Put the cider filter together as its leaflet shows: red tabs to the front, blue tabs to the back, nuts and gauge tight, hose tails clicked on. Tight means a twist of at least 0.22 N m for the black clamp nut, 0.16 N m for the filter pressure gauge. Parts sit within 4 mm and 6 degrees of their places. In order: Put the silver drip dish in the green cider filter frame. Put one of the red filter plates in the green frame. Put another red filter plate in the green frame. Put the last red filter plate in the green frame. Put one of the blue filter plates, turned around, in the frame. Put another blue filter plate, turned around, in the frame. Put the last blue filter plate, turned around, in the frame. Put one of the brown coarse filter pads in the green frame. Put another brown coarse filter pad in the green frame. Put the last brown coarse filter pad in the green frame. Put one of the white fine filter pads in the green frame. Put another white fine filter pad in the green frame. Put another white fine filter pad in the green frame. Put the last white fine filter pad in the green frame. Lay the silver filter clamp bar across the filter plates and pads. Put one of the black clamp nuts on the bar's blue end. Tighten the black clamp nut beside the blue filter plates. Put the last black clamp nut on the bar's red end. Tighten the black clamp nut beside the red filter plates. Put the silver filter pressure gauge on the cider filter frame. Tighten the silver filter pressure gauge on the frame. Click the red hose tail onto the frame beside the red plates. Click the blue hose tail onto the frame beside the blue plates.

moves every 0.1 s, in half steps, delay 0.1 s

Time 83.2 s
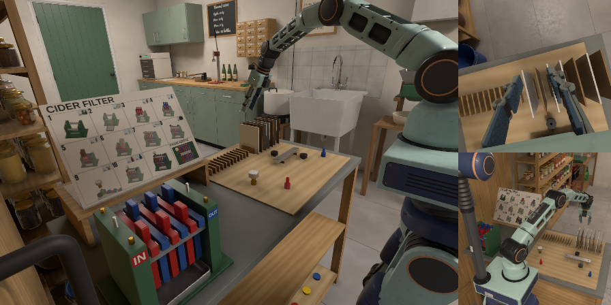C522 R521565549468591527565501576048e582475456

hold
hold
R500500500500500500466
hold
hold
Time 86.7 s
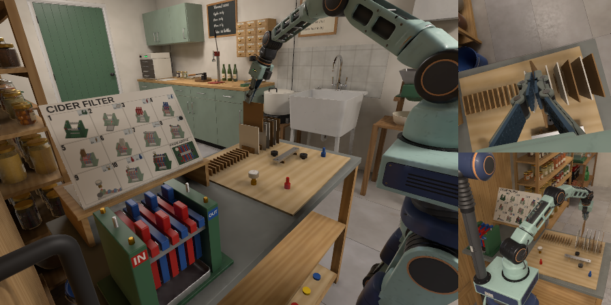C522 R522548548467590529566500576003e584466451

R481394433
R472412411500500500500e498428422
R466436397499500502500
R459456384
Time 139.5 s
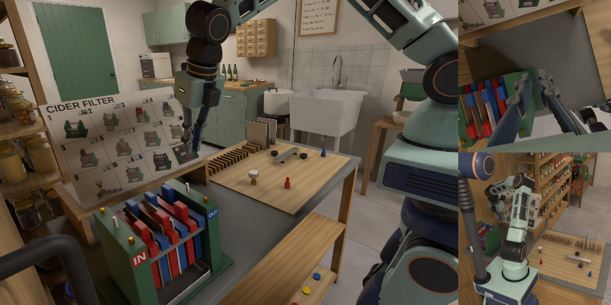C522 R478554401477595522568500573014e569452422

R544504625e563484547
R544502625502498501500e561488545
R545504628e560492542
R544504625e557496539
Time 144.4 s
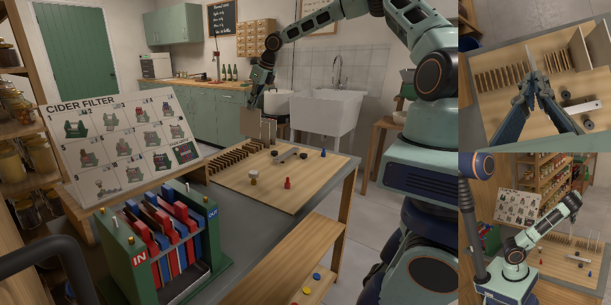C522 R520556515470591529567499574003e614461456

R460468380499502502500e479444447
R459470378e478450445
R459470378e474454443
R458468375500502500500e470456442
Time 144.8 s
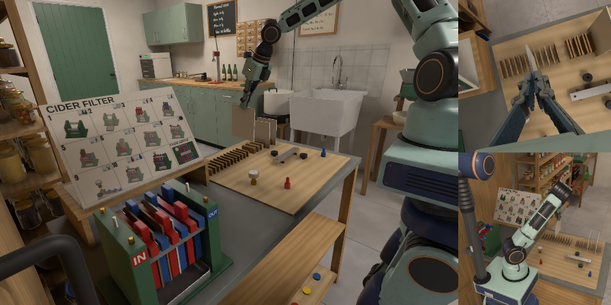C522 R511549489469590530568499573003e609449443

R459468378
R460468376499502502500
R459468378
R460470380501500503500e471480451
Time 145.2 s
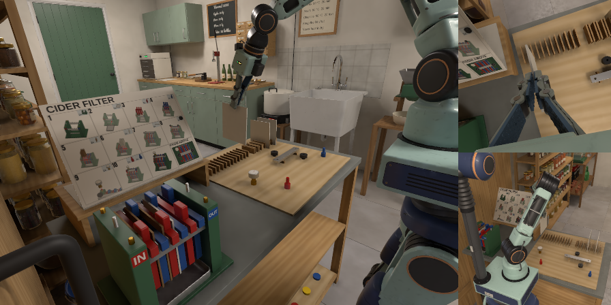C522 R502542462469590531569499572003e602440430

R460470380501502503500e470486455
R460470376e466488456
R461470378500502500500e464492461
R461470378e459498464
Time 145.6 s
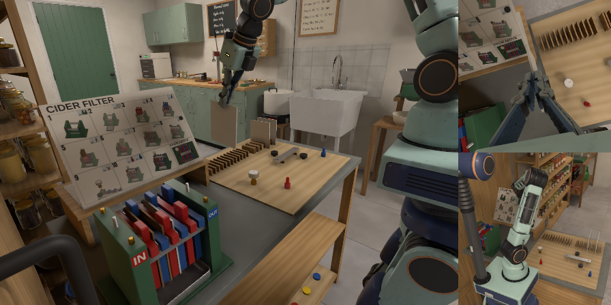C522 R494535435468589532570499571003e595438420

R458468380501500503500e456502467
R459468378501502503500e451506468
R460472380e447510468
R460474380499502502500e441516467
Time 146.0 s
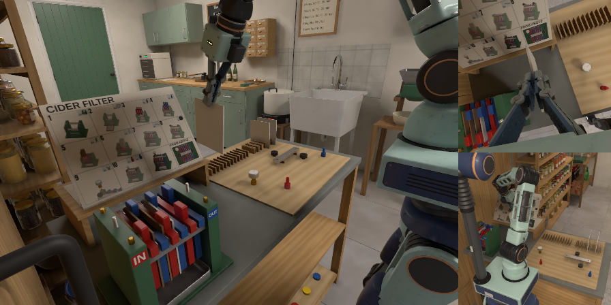C522 R485528409468588534571499570003e584439413

R462476381e438520464
R463478385501500503500e437524459
R462482387501500503500e435528454
R464492394501502503500e436532450
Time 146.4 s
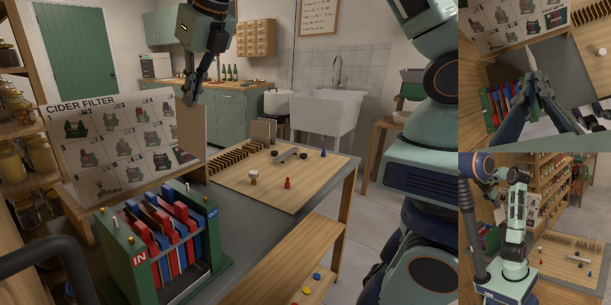C522 R477523383468588535572499569003e570444404

R464500394e438536445
R468514404501500503500e445538443
R473526414501500503500e450538446
R483540448e468528469
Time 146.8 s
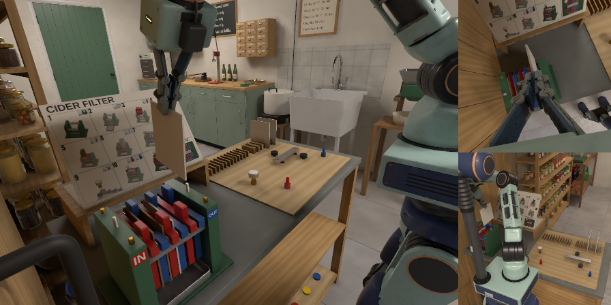C522 R469524361468587537573498568003e557453391

R492544479499500502500e482518490
R499530497
hold
hold
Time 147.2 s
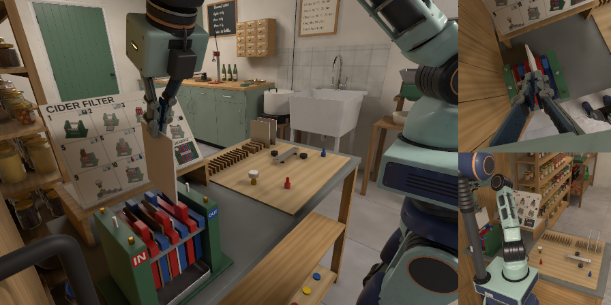C522 R468532357467587537573499568003e554455390

hold
hold
R498502499503502499500
R498508499
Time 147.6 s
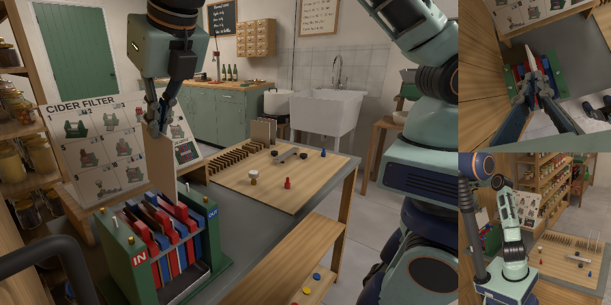C522 R468531357467587537574498568003e554456389

R498516499500500500500
R502524501
R501528503500498500500
R501526503500494500500
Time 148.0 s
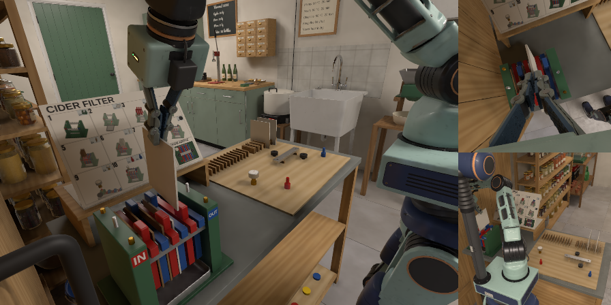C522 R468536357467587538573498568003e553457389

R503524503500490500500
R503520503500490500500
R502518501498494499500
R499518497
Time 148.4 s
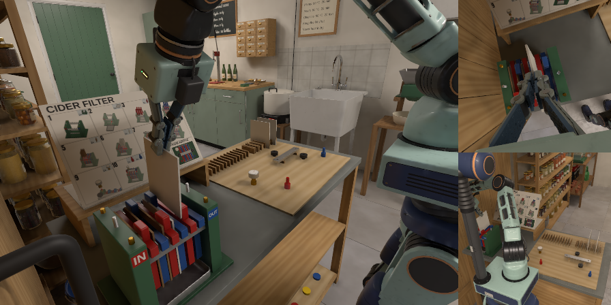C522 R468541357465587535569499572003e553456391

R499520497
R502520494
R504518493
R503518497500502500500
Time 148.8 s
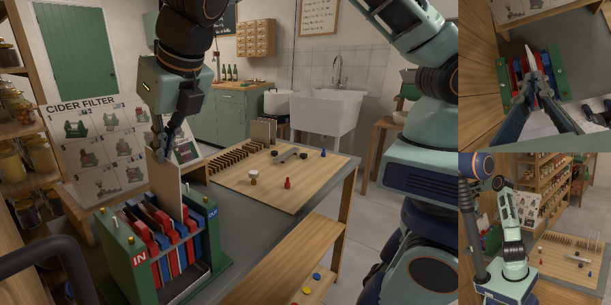C522 R468545356465587535569498572003e552458391

R499522502499502497500e489514507
R491524508494500494500
R488522511490500491500
R491512508492500493500
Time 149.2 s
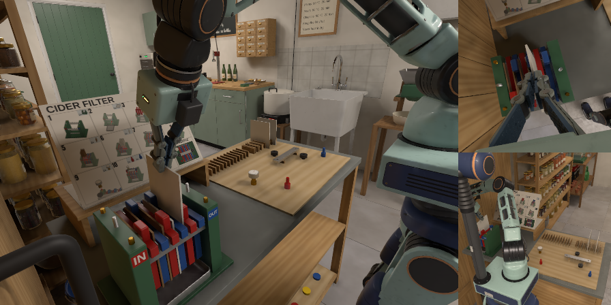C522 R467550358469589532570498572003e549461393

hold
hold
hold
R496518505497500497500
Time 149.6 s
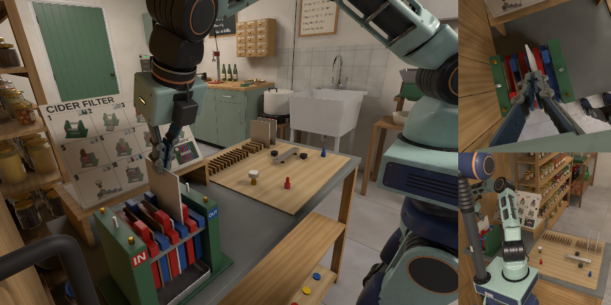C522 R466550358470590531569499572003e549462394

R491538508495500494500
R491560508495500494500
R494574505497500497500
R499572502e478532503
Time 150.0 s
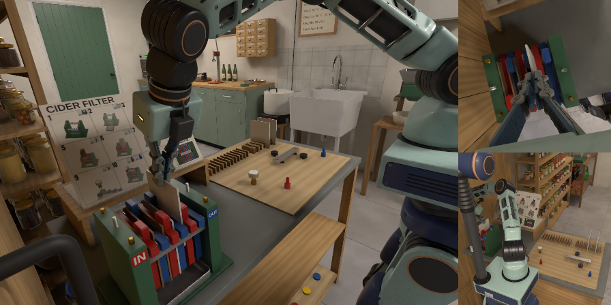C522 R465562359473592528570498572003e545468395

R497560501e482528505
R499546502
R500534500
R500518500
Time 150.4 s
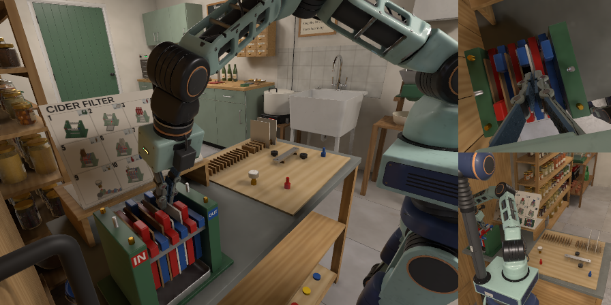C522 R465573360473592528569498572003e542472395

hold
hold
hold
R501498498500500500510
R500500500500500500508
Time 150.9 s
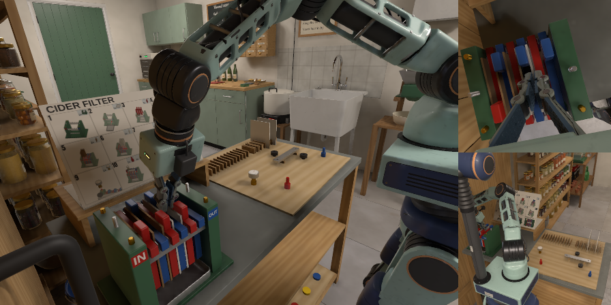C522 R465574359473592528569498572005e542473395

R500500500
hold
hold
hold
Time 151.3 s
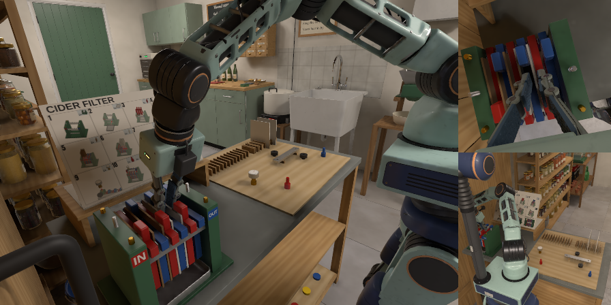C522 R465574359473592528569498572014e542473395

R500478500
R501454503
R507438517
R516438536e532462531
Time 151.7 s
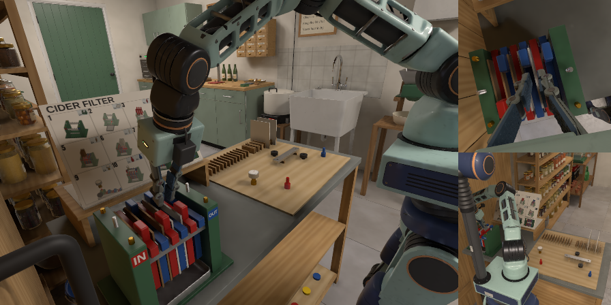C522 R466566361473592528569499572014e545468396

R527448574e546452554
R539466607500500500500e560446569
R547478624e569448574
R549488629502500501500e572452569
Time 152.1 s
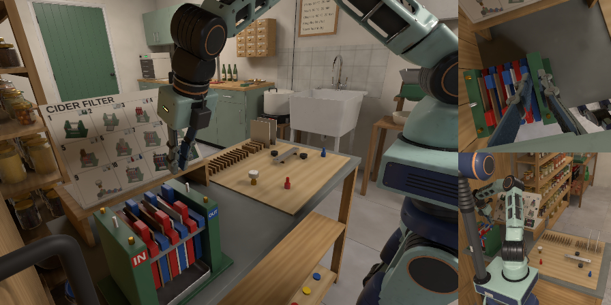C522 R473557382472592528569499572014e557457410

R549494625502498501500e572460558
R550498627e573466555
R549500625502500501500e569472547
R548502626e568476543
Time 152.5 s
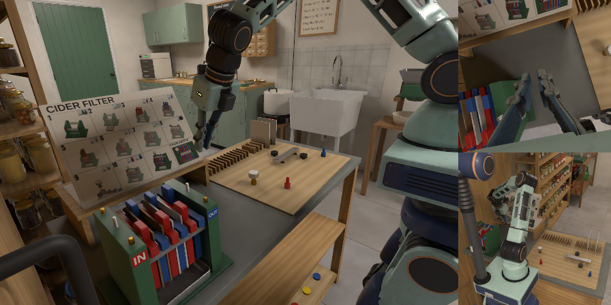C522 R484556409470591529568499573014e574449422

R548504626e568480538
R548504626502500501500e564486535
R550504627e564490535
R549502625502498501500e561494534
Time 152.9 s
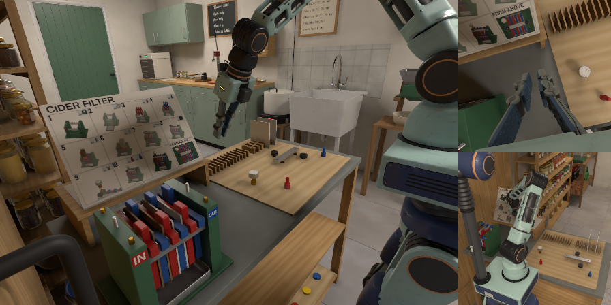C522 R495557436469591529568500573014e588445430

R550504627e558500535
R548504626502500501500e556506537
R549504629e554512540
R548502626501500503500e552516542
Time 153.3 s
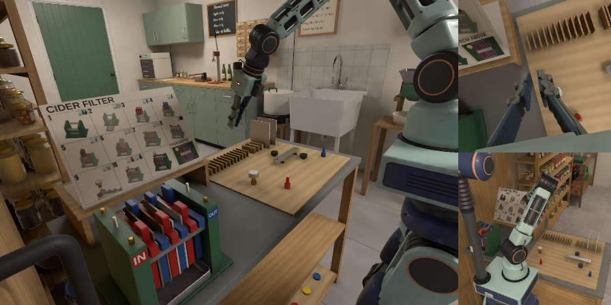C522 R506558464469590529567499574014e601447438

R549502625e551522544
R549504625502500501500e551528545
R549504625e549534545
R550504627502500501500e548540547
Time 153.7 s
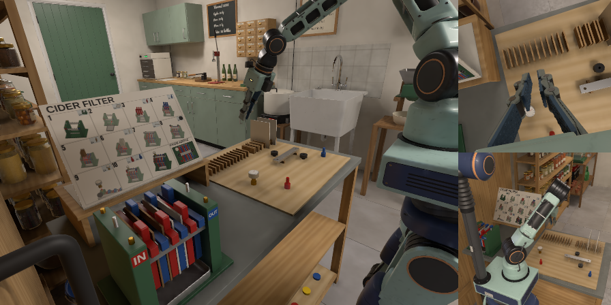C522 R516559491468590529567500574014e612453449

R550502627e548546547
R548504626503500503500e544550546
R548504626e540556544
R549504625504498501500
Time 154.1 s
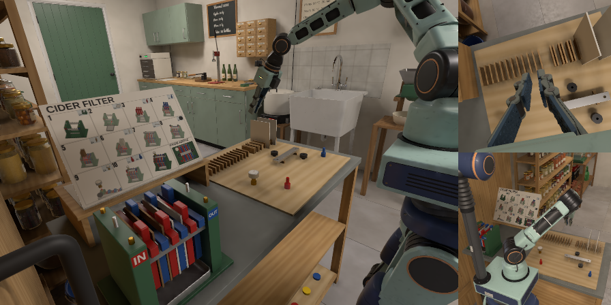C522 R527559519466589530567501575014e623465459

R548506620
R548508620
R543510615501500503500e510570535
R542514612503500503500e502574534
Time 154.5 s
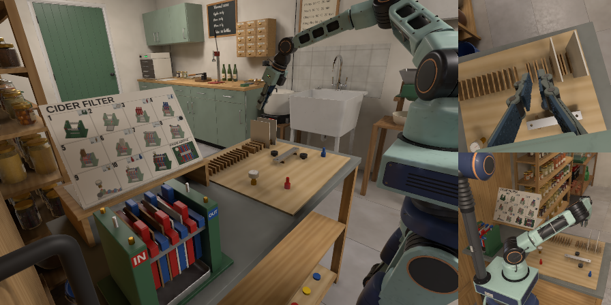C522 R537561545465589529565501576014e626479468

R542522606e488572530
R536528598e475570526
R528542576e474566521
R519554552
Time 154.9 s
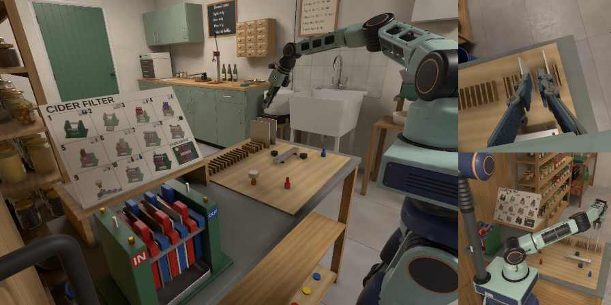C522 R545568565464589529565501576014e622495474

R508560528
R499556508
R497548501
R498542499502500501500
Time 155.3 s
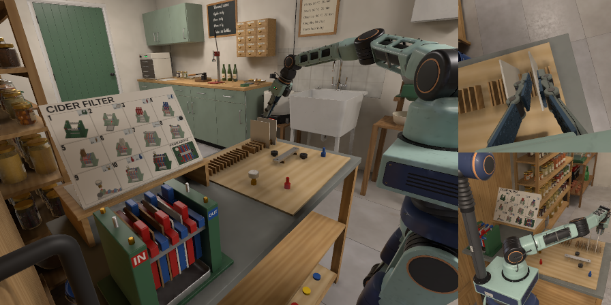C522 R547580569464588530565501576014e620503475

R498526499
hold
R500498500
hold
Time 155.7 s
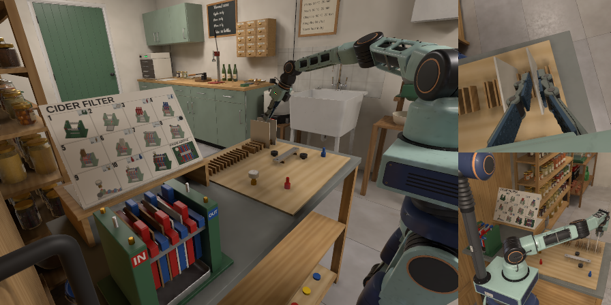C522 R546583569464588531565500576014e620505476

R500500500500500500486
hold
hold
hold
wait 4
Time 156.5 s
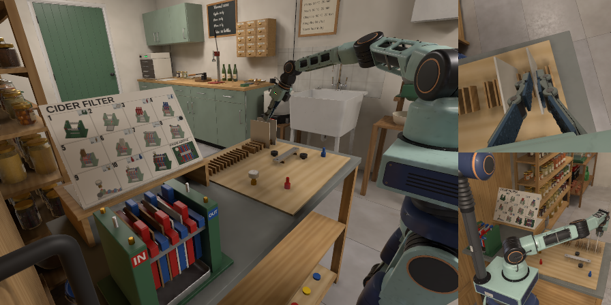C522 R546583569464588531565500576004e620505476

hold
hold
hold
hold
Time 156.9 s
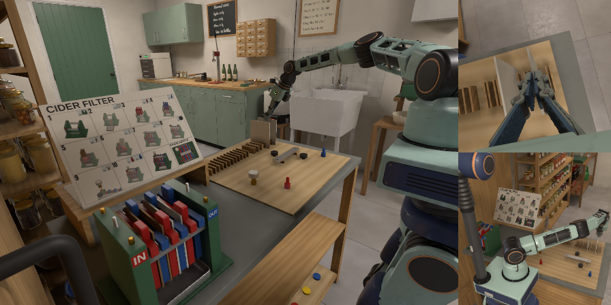C522 R546583569464588531565500576003e620505476

R500478500
R500454500
R502430494
R502416488e514456490
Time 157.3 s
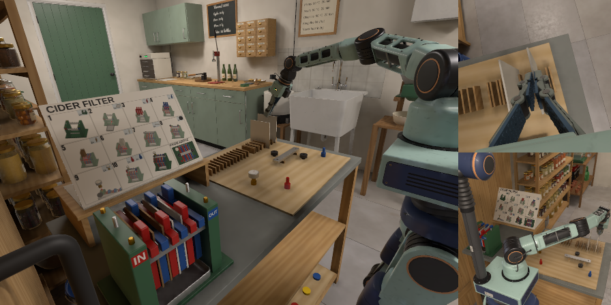C522 R547574568464588531565500576003e621499475

R502398475e524444483
R503382465500500500500
R500376454501500503500
R495380444
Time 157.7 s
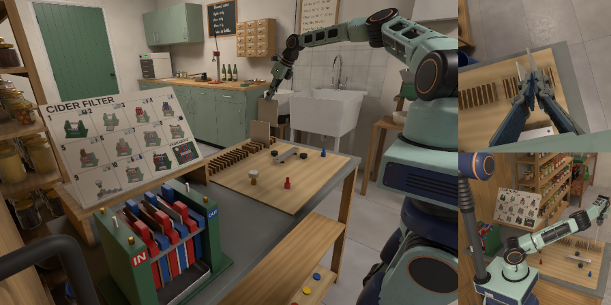C522 R547550561463587532566500575003e627484470

R486390431499498502500
R476400417e522426457
R467416406e520430452
R460432395499500502500e514430448
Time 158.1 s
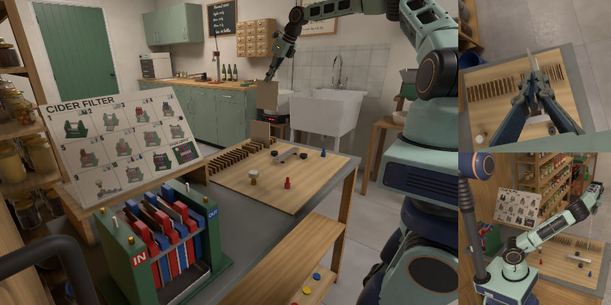C522 R542528544463587533565500576003e631466460

R450450386e507432444
R447466382499498502500e499438445
R443480381e492444445
R441488381499498502500e483448446
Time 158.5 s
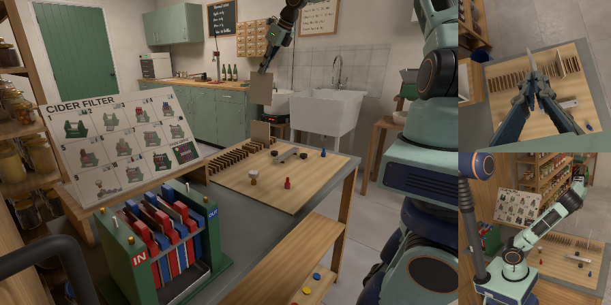C522 R531519519461586534565500576003e631452447

R441490381e479454447
R440490378e473456445
R441492381500500500500e469460446
R440492378e465462445
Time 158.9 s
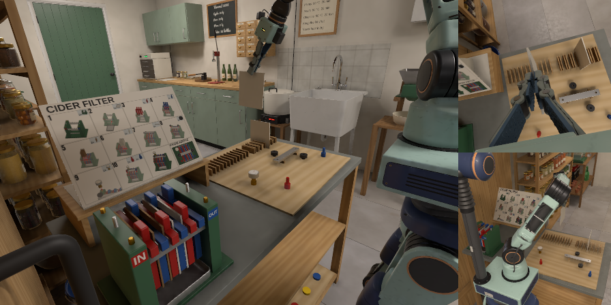C522 R519518493461585534565500576003e625442434

R441492381501500503500e463466446
R440492380
R441492381
R440490378500498500500
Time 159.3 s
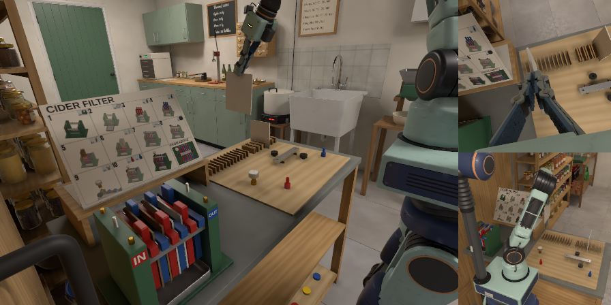C522 R506516467460585535566499575003e616435422

R441492381e460488462
R443492381499498502500e459494472
R441492381e455498477
R442492379499500502500e449504484
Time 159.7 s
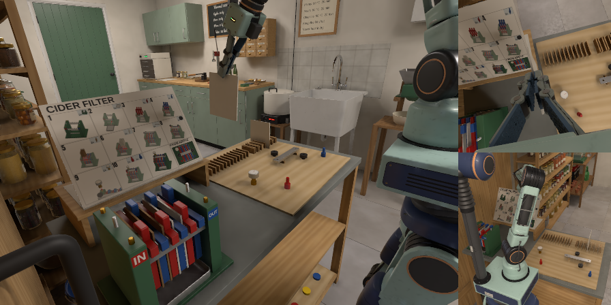C522 R493514441459584535565499576003e607433414

R442494379501500503500e443508488
R447496382e440512491
R453500384e438514489
R457504384499498502500e435516486
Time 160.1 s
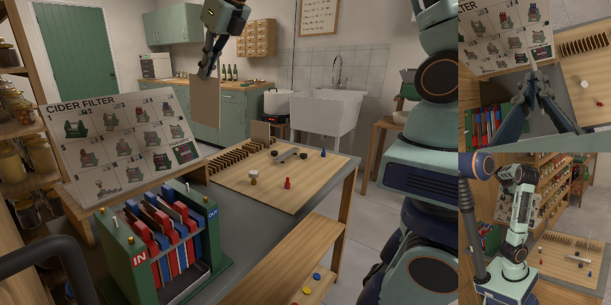C522 R482513415459584536565499576003e593435412

R463510385501498503500e436518482
R469514387e436522477
R474518391e438522472
R478522392499498502500e439524468
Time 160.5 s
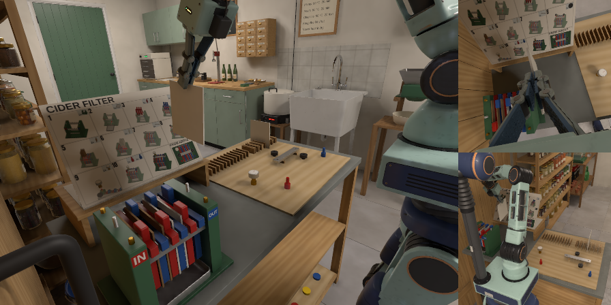C522 R474516390458583537565499576003e579440407

R483524400501498503500e444524463
R489528402e448524460
R494532408e452524460
R496540419499500502500e455526463
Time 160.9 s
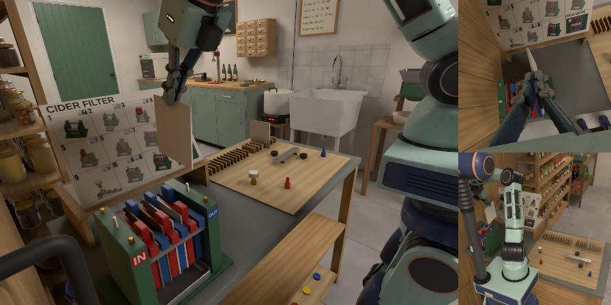C522 R472522369457582538565499576003e567446398

R498544447
R500546475
R501528492
hold
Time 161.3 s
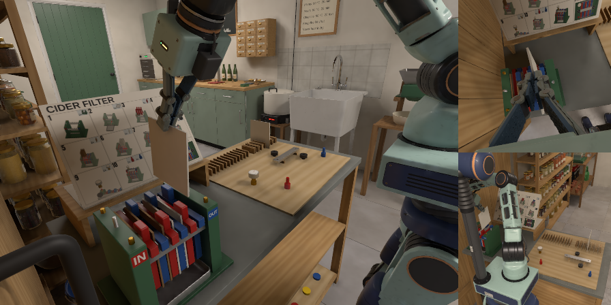C522 R471531361456582538565499576003e561449395

hold
hold
R500502500503500499500
R498504499503502499500
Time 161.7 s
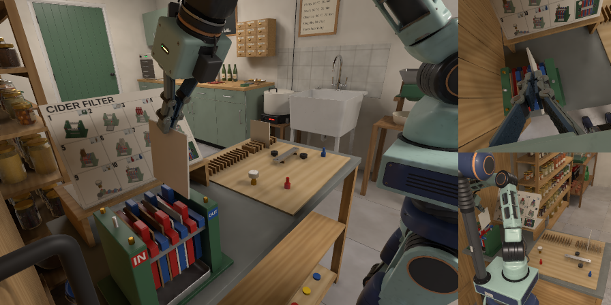C522 R471531361457582538565499576003e561449395

R498510499
R500516500
R500522500
R499526497500502500500
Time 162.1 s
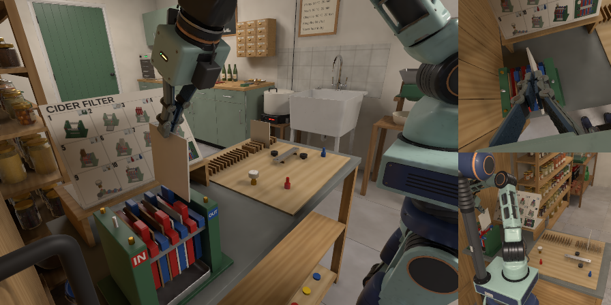C522 R471534361457582539565498576003e560450394

R497528497500506500500
R497526497502508501500
R499520497500508500500
R501518498500506500500
